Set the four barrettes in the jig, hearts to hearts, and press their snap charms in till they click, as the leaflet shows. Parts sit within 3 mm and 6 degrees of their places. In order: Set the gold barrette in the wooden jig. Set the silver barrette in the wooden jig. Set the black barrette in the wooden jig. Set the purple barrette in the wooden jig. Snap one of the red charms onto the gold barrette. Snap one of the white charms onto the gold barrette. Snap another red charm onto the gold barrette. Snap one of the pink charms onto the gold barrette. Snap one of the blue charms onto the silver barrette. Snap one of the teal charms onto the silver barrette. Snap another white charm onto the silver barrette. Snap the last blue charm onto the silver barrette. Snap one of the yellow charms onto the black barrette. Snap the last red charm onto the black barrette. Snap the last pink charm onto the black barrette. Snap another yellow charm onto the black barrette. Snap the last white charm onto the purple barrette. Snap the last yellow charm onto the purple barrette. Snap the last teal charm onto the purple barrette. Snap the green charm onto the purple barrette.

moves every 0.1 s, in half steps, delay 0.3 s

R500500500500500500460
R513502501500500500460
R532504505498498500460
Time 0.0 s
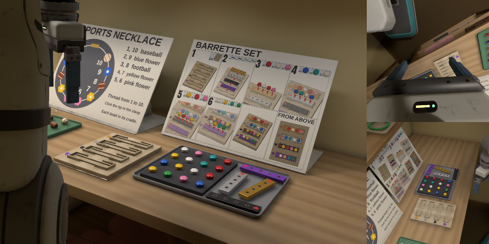C518 R449551436500600501441500581110e460453352

R558506511498496500460
R582510516500496500460
R602514518500494500460
R613516519500494500465
R618518522500494500500
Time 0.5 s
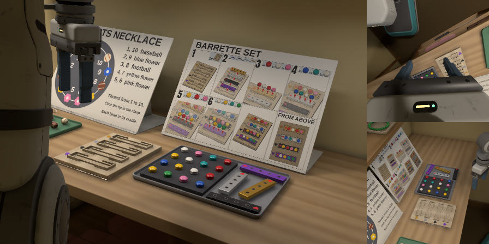C518 R460552438500600500439500579071e463453355

R618520522502494500500
R618520522502492500500
R620522522500492498500
R620524522500494498500
R618526522502494498500
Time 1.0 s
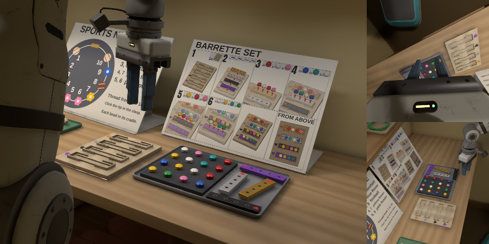C518 R491557444499600500434499576036e472456363

R616528521502494498500
R616530521500494498500
R616536523500494500500
R614540523502492500500
R605546519502494498500
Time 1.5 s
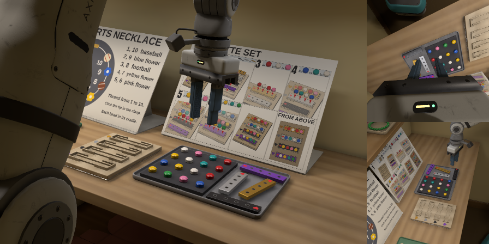C518 R525565450499600499430500571036e486464375

R590550516500496498500
R567548514500496498500
R543544509
R524534505
R509524502
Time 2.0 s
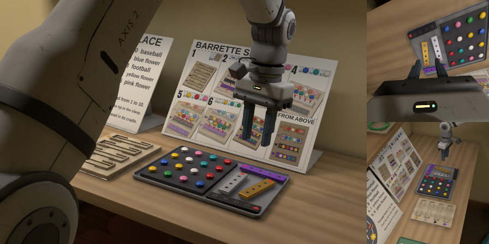C518 R548576455499600499427500568036e501476386

R502516500
R500508500
R500504500
hold
hold
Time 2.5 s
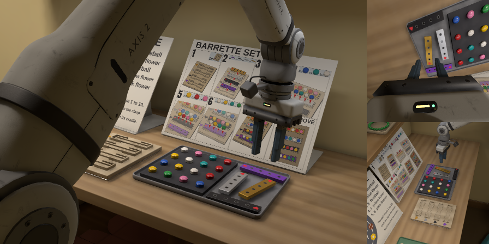C518 R551582455500600500426500568036e504480388

R500502500
R498520500
R496540499
R494550499
R494548499500502500500
R496548501
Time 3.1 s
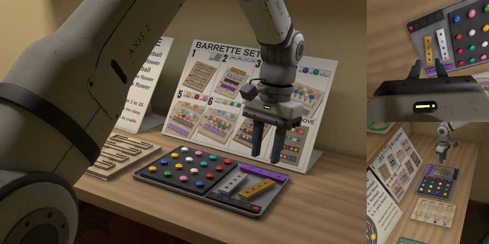C518 R551587455500600500426500568036e505481390

R496546499
R498536500
R500524500
R500514500
R500510500
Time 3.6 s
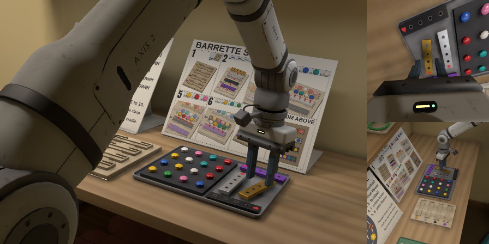C518 R550599455500600500427500568036e507486393

hold
hold
hold
R500498500500500500463
hold
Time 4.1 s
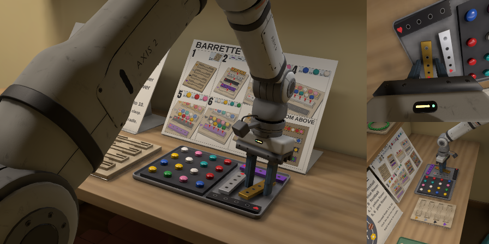C518 R550602455500600500427500568036e507487394

hold
hold
hold
hold
R500498498
R500484500
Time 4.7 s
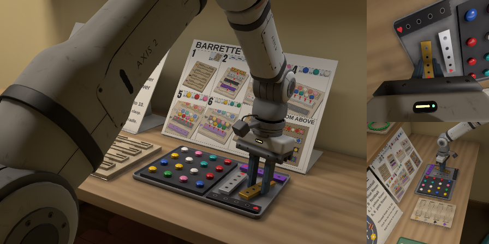C518 R550601456500600500427500568023e507487394

R497466503500498500500
R477454516500484500500
R452452533500466500500
R426460552500450500500
R410470564500438500500
R401482570500430502500
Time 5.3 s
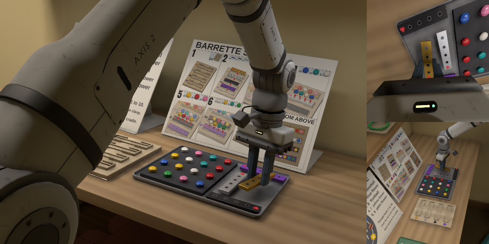C518 R546594458500600500422500562023e503484393

R398490573500428502500
R397496571500430502500
R397498571502430500500
R399498570502428500500
R400500572500428502500
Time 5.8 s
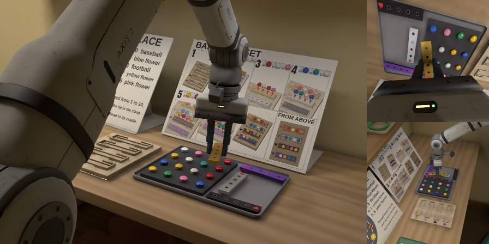C518 R522588475500600499400500507023e490485401

R398500573500428502500
R400500572500430502500
R404500567502434500500
R413502561502440500500
R431510549502452502500
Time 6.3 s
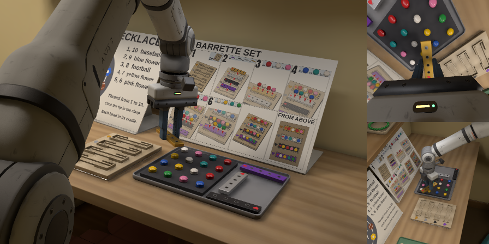C518 R494588494500600499417500444023e477494412

R452518533500466502500
R473520518500480500500
R488518509500492500500
R497512503
R500508500
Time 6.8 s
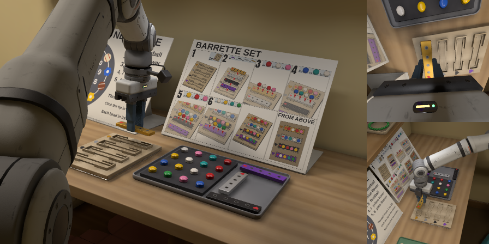C518 R476591507500600500449500414023e469505419

hold
hold
R500500500500498500500
hold
hold
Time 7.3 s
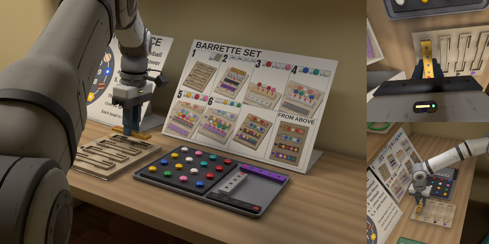C518 R475593508500600500451500413023e469506420

hold
R500510502
R499522504
R498520502
R500508500
R500502500
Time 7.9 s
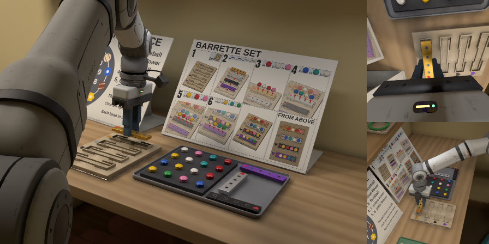C518 R475595508500600500452500412023e469508420

R500508500
R500510500
R500506500
R500502500
R500502500
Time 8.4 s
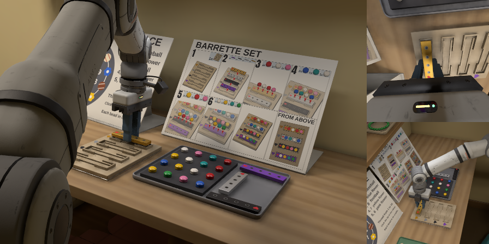C518 R475598508500600500452500412023e469509421

hold
hold
R500500500500500500515
hold
hold
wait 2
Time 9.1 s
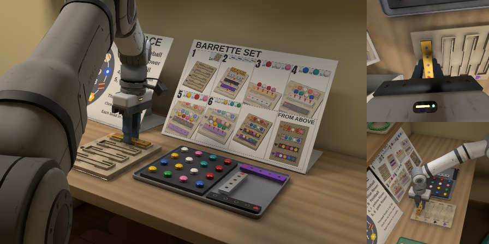C518 R475599508500600500452500412023e469509421

hold
R500492500
R500478500
R512464489500508500500
R533458474500524500500
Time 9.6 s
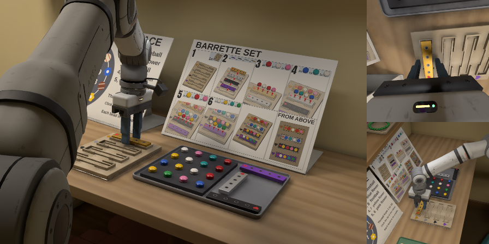C518 R475598508500600500452500412038e469509421

R559462454500542500500
R582472438500560500500
R594480427500570500500
R600488424500572500500
R599492422498572500500
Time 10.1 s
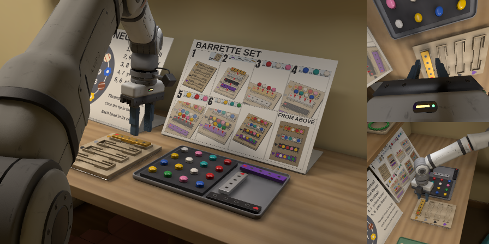C518 R486590500500600500429500430038e475497414

R599496422498572500500
R600500424500574498500
R600506424500574498500
R596510427498570500500
R591514430498566500500
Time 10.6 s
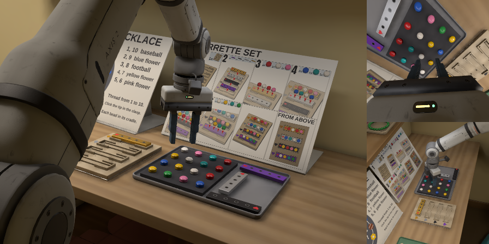C518 R516588477500600501400500497038e487485402

R575520442498556498500
R556522457500542498500
R536522471500526500500
R519520483500514500500
R507516494
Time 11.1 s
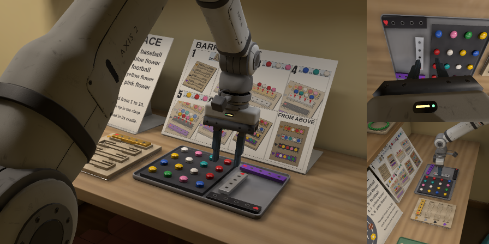C518 R536593462500600500411500546038e498482395

R502512500
hold
R500502500
hold
hold
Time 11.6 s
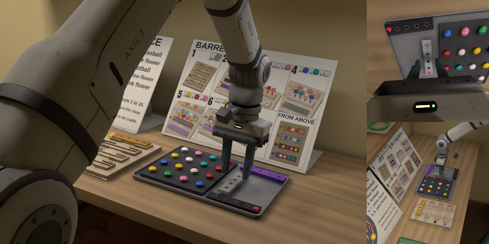C518 R537596461500600500413500549038e500483395

R500516500
R498530498
R498528498
R500512500500502500500
R500504500
hold
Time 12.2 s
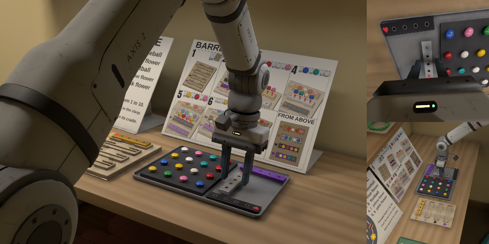C518 R537601461500600500413500549038e501485396

hold
hold
R500498500500500500462
hold
hold
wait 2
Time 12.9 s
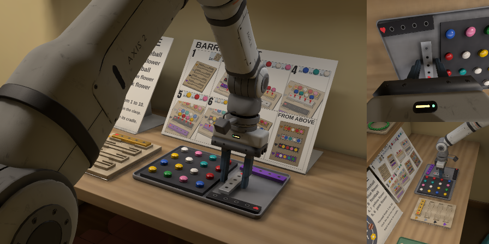C518 R537601461500600500413500550032e501486397

hold
R500492500
R500476500
R487460507500490500500
R463450519500474500500
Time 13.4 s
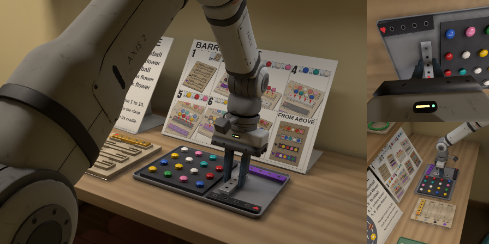C518 R537601461500600500413500550023e501486397

R434452534500456500500
R410462547500442500500
R396476555500432500500
R390486558500428500500
R390492558500428502500
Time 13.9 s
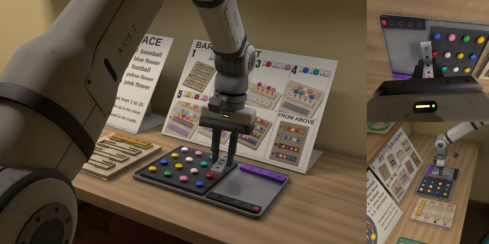C518 R525590467500600500403500522023e493481396

R390496558500428502500
R392500557500426502500
R390500558502426500500
R394502557502430502500
R401506553500434502500
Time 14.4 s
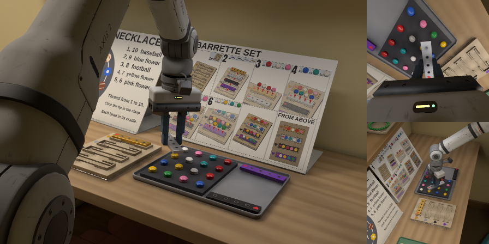C518 R495588483500600499410500456023e479484403

R418514543500444500500
R438520533502458500500
R459522520500474502500
R480520511500486502500
R493518506
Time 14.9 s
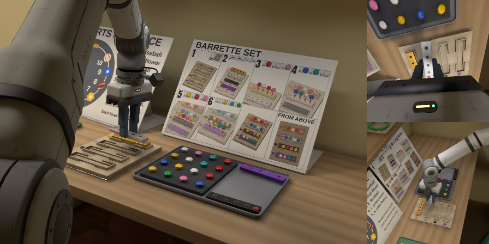C518 R471591495501600500446500416023e467492411

R498510500
R500504500
hold
R500500500
hold
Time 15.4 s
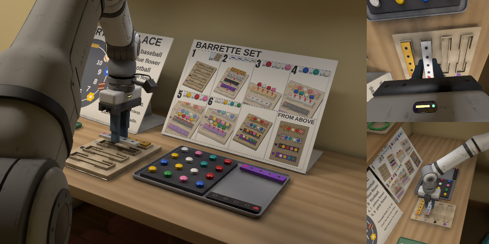C518 R469594497500600500452500412023e466495413

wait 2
R500508500
R498516500
R498518500500502500500
R500512500
R500508500
R500506500
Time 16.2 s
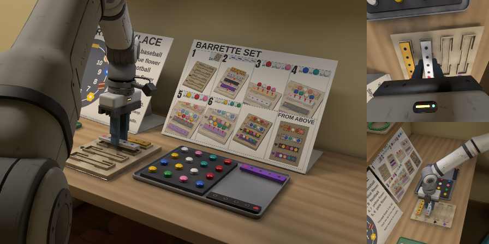C518 R468598497500600500451500413023e466496414

hold
hold
R500500500500500500510
R500500500500500500509
hold
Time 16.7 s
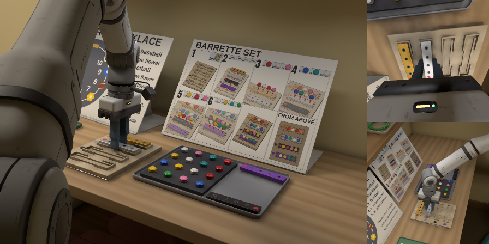C518 R468599497500600500451500413023e466497415

hold
R500498500
R500486500
R503470497
R516460482
R535460465
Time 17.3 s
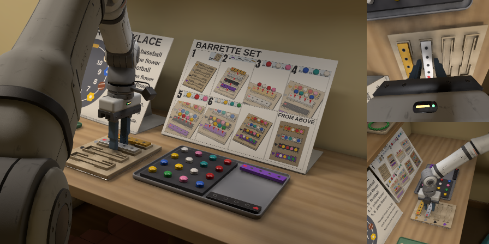C518 R468598497500600500451500413032e466496414

R556468448500498500500
R570478437
R577486431
R578490429
R578494429500498500500
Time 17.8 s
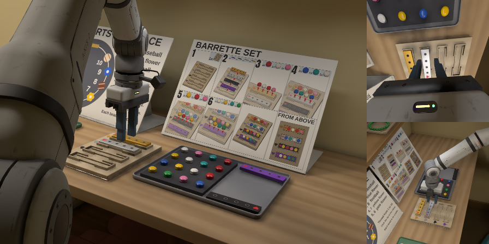C518 R477590489500600500452500413032e471485406

R578498429
R578500429
R578500429
R578498429500498498500
R578498429
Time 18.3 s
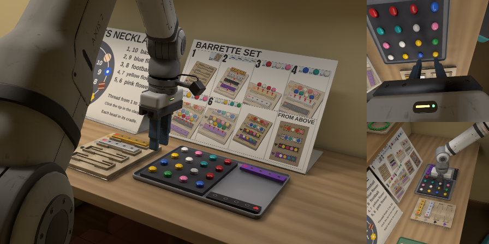C518 R498588470499600501452500412032e481476394

R576502429
R577506431498498500500
R573512434
R566516440
R550522452
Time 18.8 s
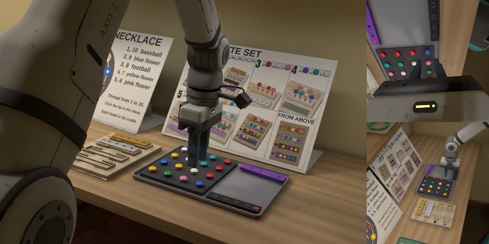C518 R521588449500600500454500411032e490471385

R536524467
R520522481
R510518491
R503512497
R502508500
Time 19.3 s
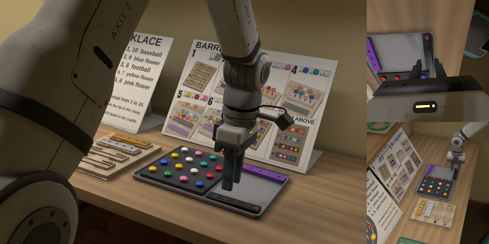C518 R533594438499600500454500411032e497471382

R500504500
hold
hold
hold
R500514500
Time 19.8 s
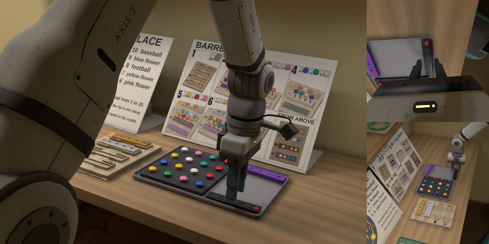C518 R534596438500600500454500411032e498472382

R500528500
R498526500
R500514500
hold
hold
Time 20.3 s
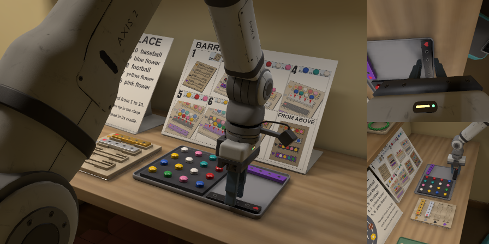C518 R534601438500600500454500411032e499474384

R500502500500500500468
hold
hold
hold
hold
hold
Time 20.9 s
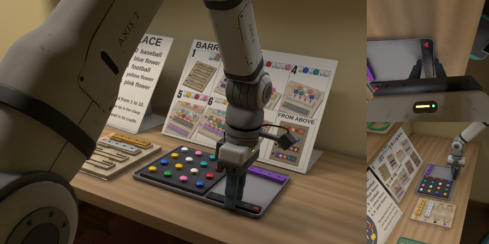C518 R534601438500600500454500411025e499474385

R500498500
R500484500
R497468503500502500500
R484454510500520500500
R468452522500540500500
R452460533500560500500
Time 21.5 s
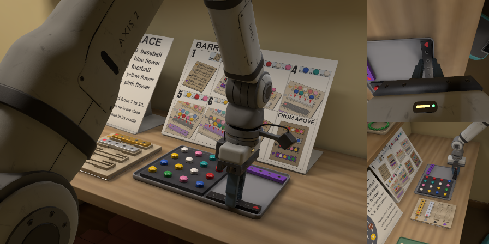C518 R534598438500600500454500411023e498473383

R439470540500576500500
R432482544500584500500
R430488545500586500500
R433494546500588500500
R433498546500588500500
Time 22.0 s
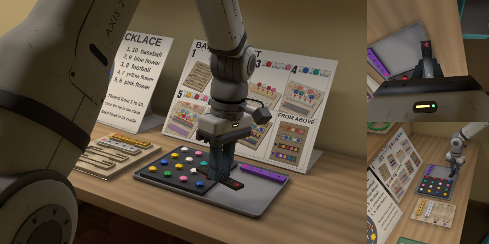C518 R523589445500600500417500444023e489469383

R432500544500588502500
R432500544500588502500
R433500546500588500500
R431500547500588500500
R430500545500588500500
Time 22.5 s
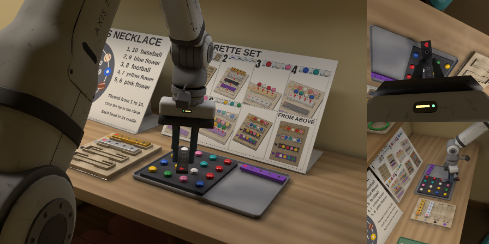C518 R504588457500600500402500521023e481471389

R432500544500588500500
R433500546500588500500
R433500546500588502500
R433500546500588502500
R432500544500588500500
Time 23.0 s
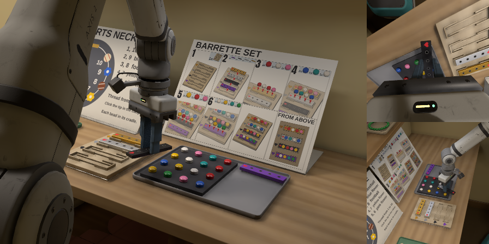C518 R486588470501600500447501585023e473476396

R436502541500582500500
R441506538500574500500
R456512531500560500500
R468520522500542500500
R482522512500524500500
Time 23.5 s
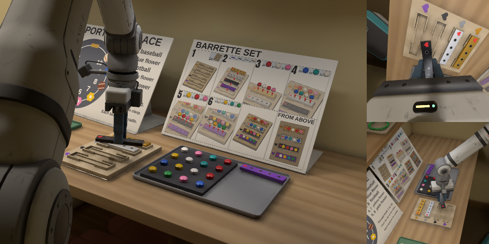C518 R468588481500600500522500597023e465482403

R491518506502512500500
R498514500
R500508498
R500504500
hold
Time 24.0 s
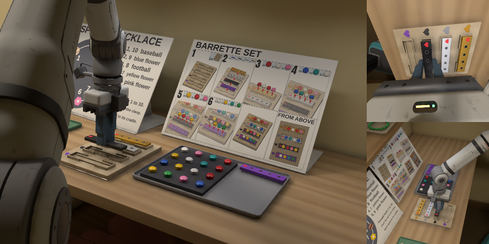C518 R462593486500600500549500587023e462486406

hold
hold
R502508500
R502516500
R502516500
R500512500
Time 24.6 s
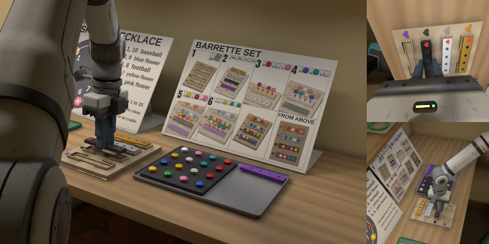C518 R462594486500600500549500587023e463486407

R500508500
R500506500
R500504500
hold
hold
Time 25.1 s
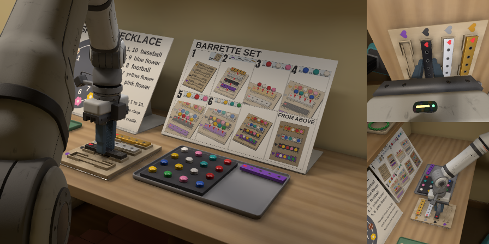C518 R462598486500600500549500587023e463488408

hold
R500500500500500500510
R500500500500500500508
hold
hold
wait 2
